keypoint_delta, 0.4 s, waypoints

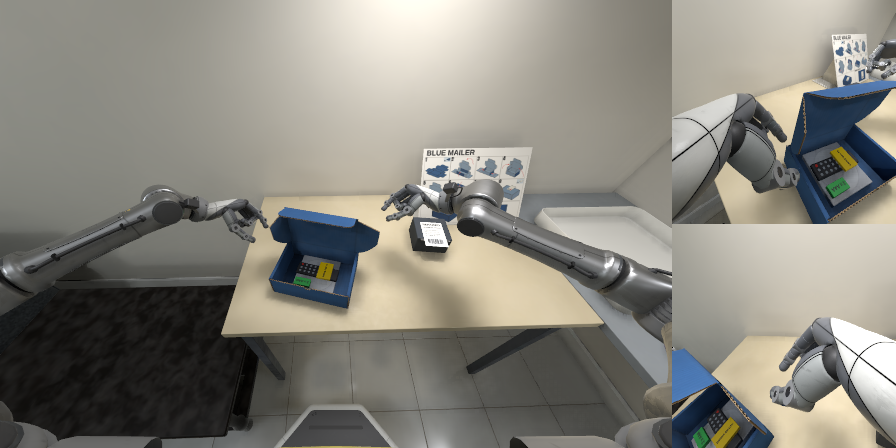R 153 441 489, -77 63 -9, -13 -1 99, 13, tips 15 29 134, 17 71 136, 7 47 80, -11 44 71. L -229 481 448, 59 77 -24, -37 -1 -93, 27, tips 14 -21 134, 17 -81 136, 7 -47 80, -11 -43 72. Base. Head 0 45. Camera 665, 0 71 71, 100 0 0

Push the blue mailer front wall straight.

R521507463483489553500490544t500501500i499499500m499500500r500500500 L526537422492510511488510522t500500500m500500500r500500499 B500500500
